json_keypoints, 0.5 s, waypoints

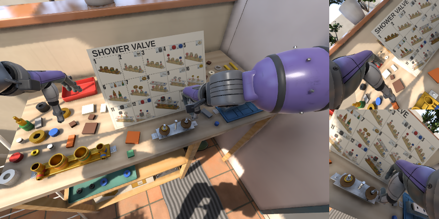R 485 -89 87, 0 -1 -100, 95 31 0, 18, tips 17 24 107, 17 70 108, 7 44 74, -10 40 66. L 444 285 178, 0 0 -100, -100 0 0, 96, tips 15 12 123, 21 -106 124, 4 -106 125, -13 -107 122. Base. Head 0 52. Camera 173 0 487, 62 0 -78, 0 -100 0
{"right": {"points": [485.1, -87.9, 206.9, 467.5, -94.7, 86.9, 503.5, -83.1, 87.0], "thumb": [17.2, 24.1, 106.7], "index": [16.9, 70.1, 108.3], "middle": [6.6, 43.5, 74.0], "ring": [-10.4, 40.3, 65.7]}, "left": {"points": [444.4, 284.7, 298.4, 386.4, 284.8, 178.4, 502.4, 284.7, 178.4], "thumb": [15.1, 12.0, 123.1], "index": [21.1, -105.7, 124.2], "middle": [4.0, -106.2, 125.3], "ring": [-12.5, -106.9, 121.5]}, "base": [0.0, 0.0, 0.000], "head": [0.001, 0.902]}

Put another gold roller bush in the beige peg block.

{"right": {"points": [438.4, -3.3, 185.3, 420.7, -9.5, 65.3, 456.2, 3.0, 65.4], "middle": [6.6, 43.5, 74.1], "ring": [-10.4, 40.3, 65.3]}, "left": {"points": [444.6, 285.1, 297.9, 386.6, 285.0, 177.9, 502.6, 285.0, 177.9]}, "base": [-0.1, 0.1, 0.000]}
